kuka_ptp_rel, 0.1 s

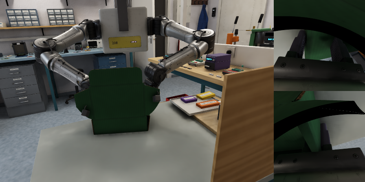R joints 76 27 -109 86 78 -64 62, 531 -133 24, 1 0 -100, 3 -100 0, 9. L joints 76 33 -101 94 86 -54 62, 524 87 81, 1 -34 -94, 4 -94 34, 57. Torso joints 339. Camera 1248 67 429, -94 -1 -34, 1 100 -5

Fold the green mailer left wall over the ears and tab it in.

R: GRIP(0.0)
L: PTP_REL {A1 0.04, A2 -0.08, A3 0.02, A4 -0.06, A5 0.04, A6 -0.04, A7 0.01}
L: GRIP(50.5)
